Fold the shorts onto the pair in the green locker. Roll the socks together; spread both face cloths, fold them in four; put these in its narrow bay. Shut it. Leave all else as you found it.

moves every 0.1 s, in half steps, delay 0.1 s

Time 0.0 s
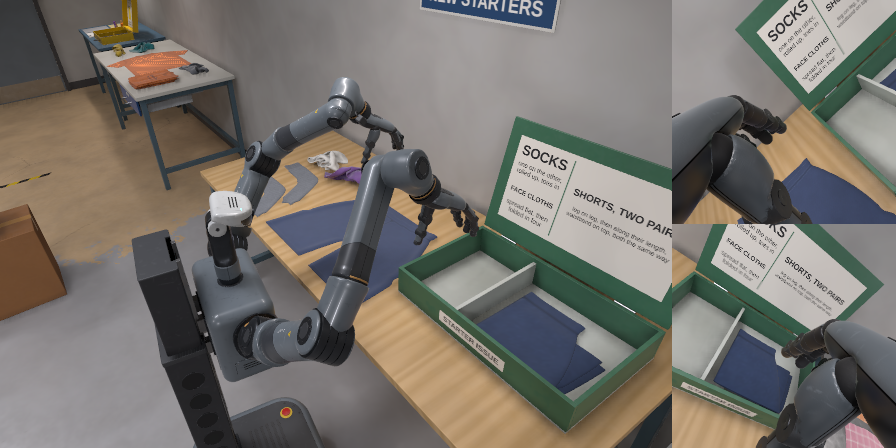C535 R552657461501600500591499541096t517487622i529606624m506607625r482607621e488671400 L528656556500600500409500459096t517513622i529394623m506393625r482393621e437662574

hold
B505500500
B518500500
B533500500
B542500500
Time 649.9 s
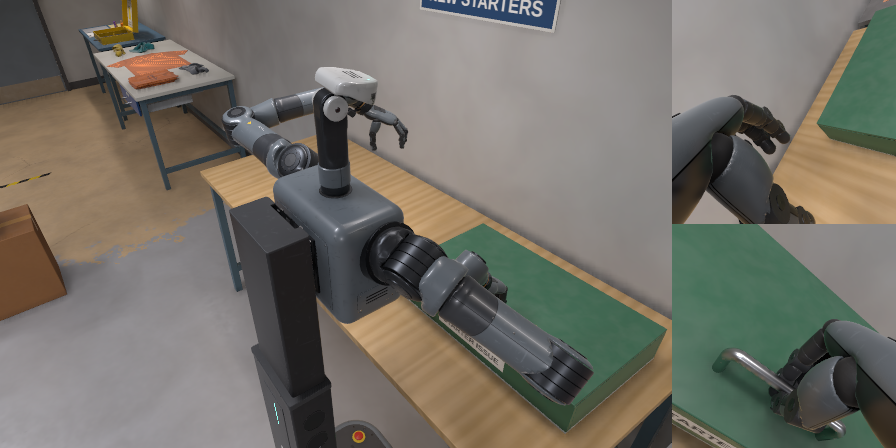C535 R589736481497600498583503555000t517542622i524552624m506549623r487554620e587674379 L535667599509600500400509503072t516497624i528409624m506409624r483409621e427630563

R499502496
R500504497t503521490i499485493
R500504497i499486494r500498499
R500504497
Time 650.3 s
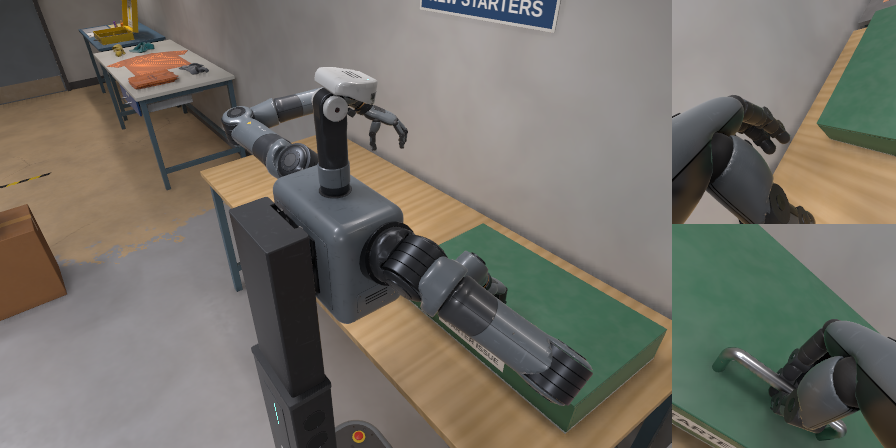C535 R589736481497600498583503555000t517543622i524552624m506549623r487553620e587675379 L535667599509600500400509503072t516497624i528409624m506409624r483409621e427630563

R499504498
hold
hold
hold
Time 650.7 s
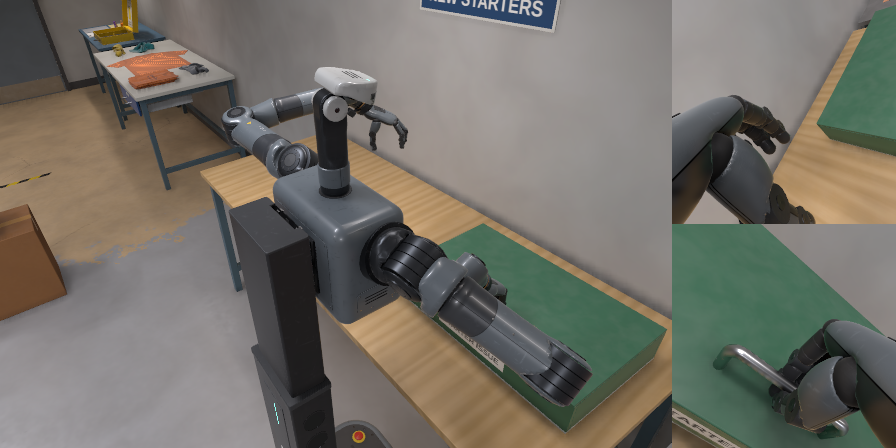C535 R589737480497600498583503555000t516544621i524552624m506550623r487552619e587675379 L535667599509600500400509503072t516497624i528409624m506409624r483409621e427630563

hold
hold
R497500497
R497498497
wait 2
Rt502513495i499490496m500497499
Rt500503499i500498499m500499500
Rt500499500i500501500m500501500r500501500
Rt500499500i500501500m500501500r500502500
R499500498t500498500i500501500m500502500r500503500
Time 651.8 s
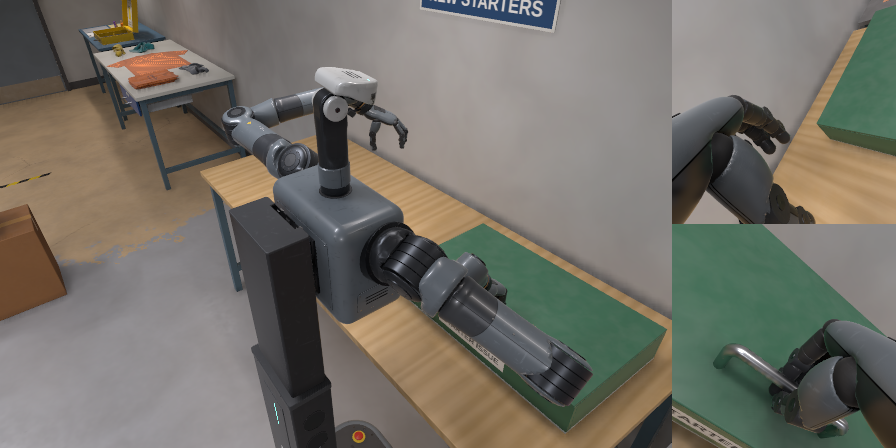C535 R588737480497600498583503555000t516543622i524554625m506551623r487552619e586674379 L535667599509600500400509503072t516497624i528409624m506409624r483409621e427630563

Rt500498500i500502500m500503500r500503500
Rt500492500i501507499m500509500r499507501
Rt500485501i501514500m500515501r499513501
Rt500480501i502517500m500515501r499512501
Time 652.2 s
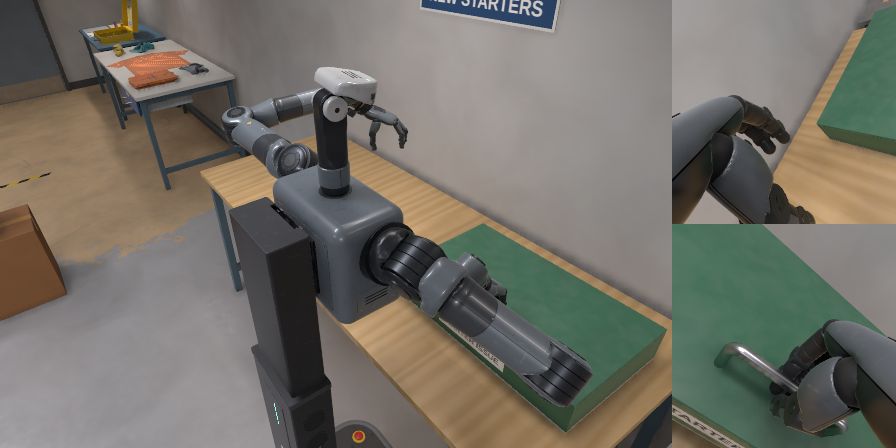C535 R588737480497600498583503555004t517538622i525559624m506557623r486558620e586674379 L535667599509600500400509503072t516497624i528409624m506409624r483409621e427630563

Rt500479501i502517500m500517501r499514501
Rt500482501i501515501m500518501r499516501
Ri501510500m500513500r499513500
Rm500507500r499509500
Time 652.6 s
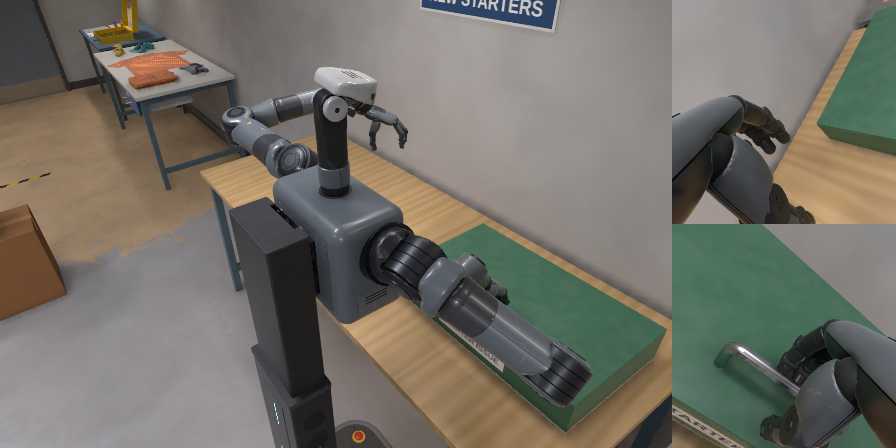C535 R588737480497600498583503555050t517513624i527580625m506579625r485577621e586674379 L535667599509600500400509503072t516497624i528409624m506409624r483409621e427630563

hold
hold
Rr500501500
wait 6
R500484500t500499500i500501500m500501500r500501500
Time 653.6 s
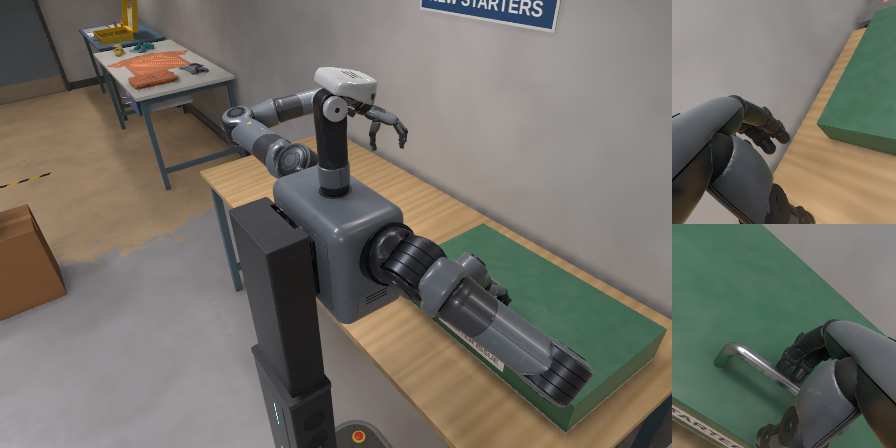C535 R588737480497600498583503555057t516510624i527583624m506583625r484584621e586674379 L535667599509600500400509503072t516497624i528409624m506409624r483409621e427630563

R500468500t500498500i500502500m500503500r500502500
R500452500r500502500
R498444501t500498500i500502500r500502500
R498442504t500498500i500502500m500502500r500502500e472544495
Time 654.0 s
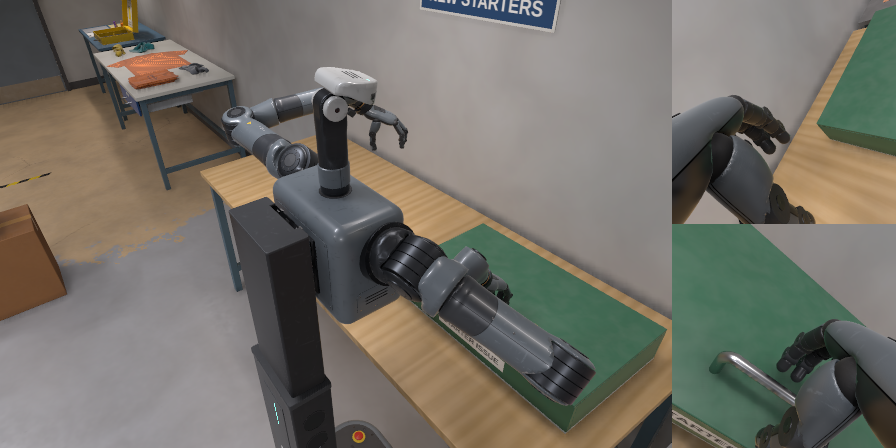C535 R588729480497600499583503555060t516508624i527585624m506586625r484585621e588671378 L535667599509600500400509503072t516497624i528409624m506409624r483409621e427630563

R500448503m500501500e412628498
R505452496t500498500i500502500m500502500r500502500e371668520
R511446491e359656554
R517444489t500498500i500502500m500502500r500502500e375624582
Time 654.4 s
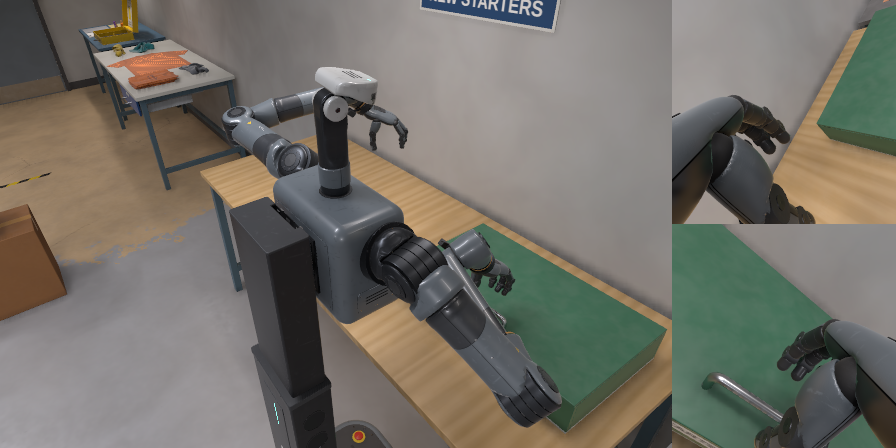C535 R589717481497600499583503556064t516507624i527587624m506587625r484587621e565700382 L535667598509600500400509503072t516497624i528409624m506409624r483409621e427630563

R521444488e406584593
R524446488497500500500t500498500i500502500m500502500r500502500e440554593
R527444488e473528583
R530446485t500498500i500502500m500502500r500502500e503512568
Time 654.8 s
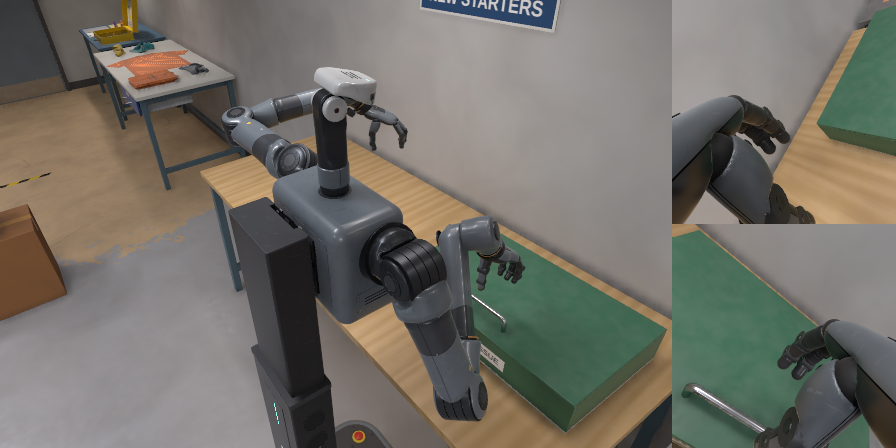C535 R593705478497600499583503555068t516505624i527589624m506589625r484589621e551713401 L535667599509600500400509503072t516497624i528409624m506409624r483409621e427630563

R532446486e524500550
R531452487t500498500
R523464491
R515478493
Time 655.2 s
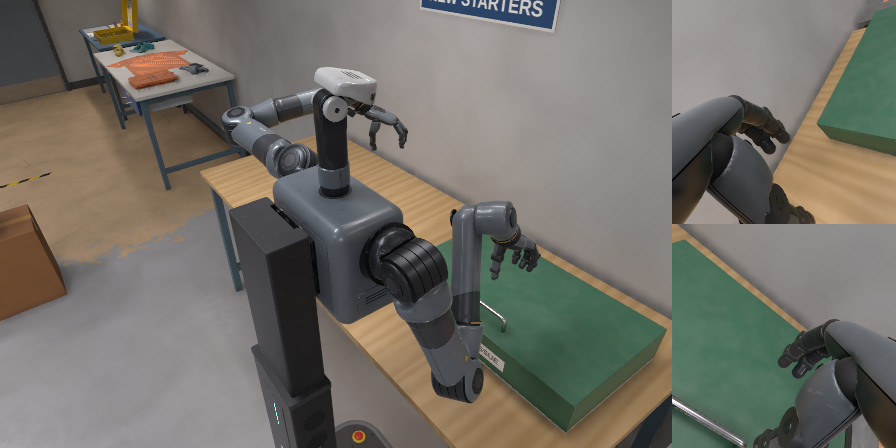C535 R600694475497600498583503555071t516503624i528591624m506591625r483591621e556713409 L535667599509600500400509503072t516497624i528409624m506409624r483409621e427630563

R509488495e520492496
R506492495e521490488
Re512492490
hold
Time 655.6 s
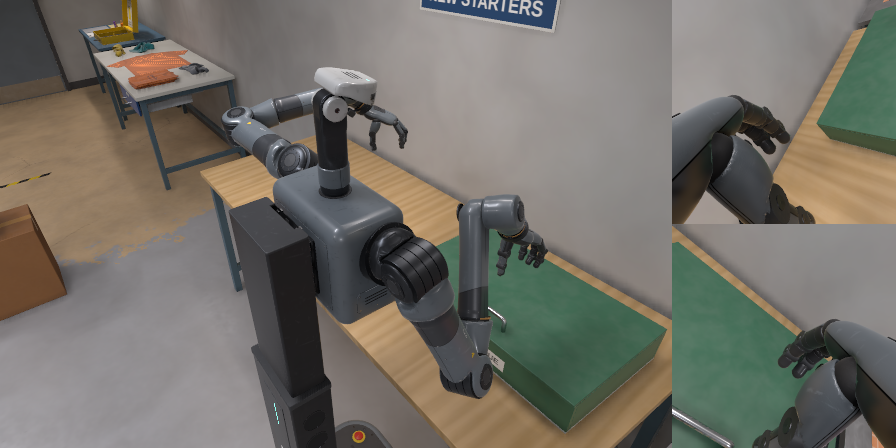C535 R601692474498600498583503555072t516502624i528591624m506591625r483591621e560711408 L535667599509600500400509503072t516497624i528409624m506409624r483409621e427630563

hold
hold
hold
hold
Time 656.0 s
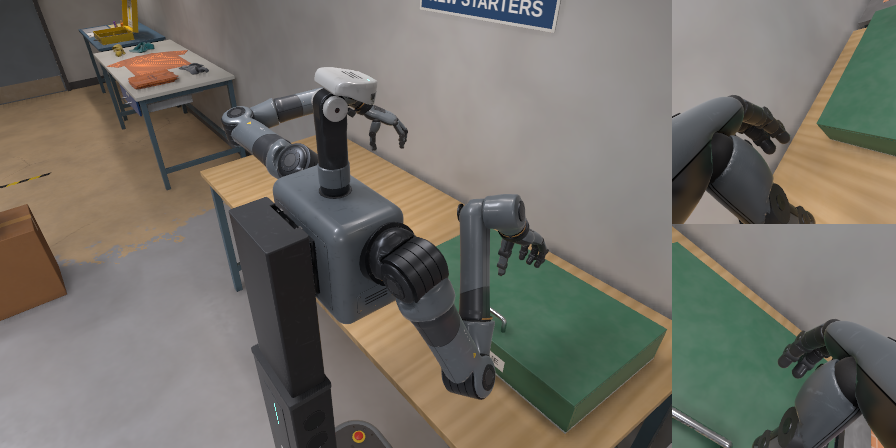C535 R601692474498600498583503555072t516502624i528591624m506591625r483591621e560711408 L535667599509600500400509503072t516497624i528409624m506409624r483409621e427630563

hold
hold
hold
hold
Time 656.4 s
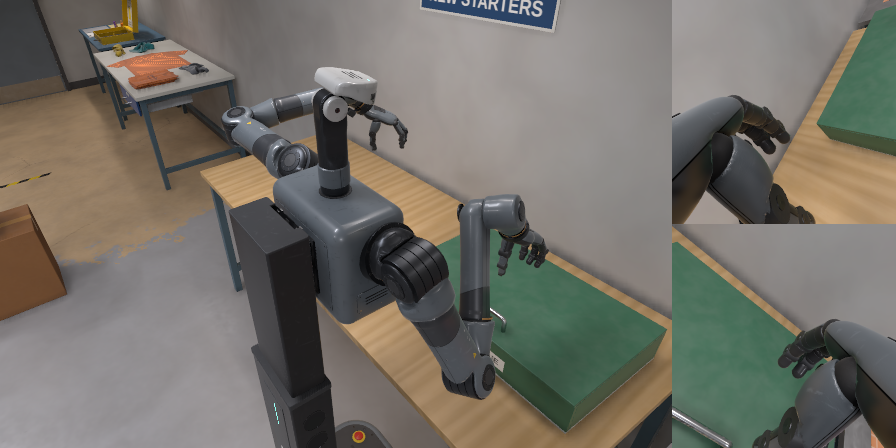C535 R601692474497600498583503555072t516502624i528591624m506591625r483591621e560711408 L535667599509600500400509503072t516497624i528409624m506409624r483409621e427630563

hold
hold
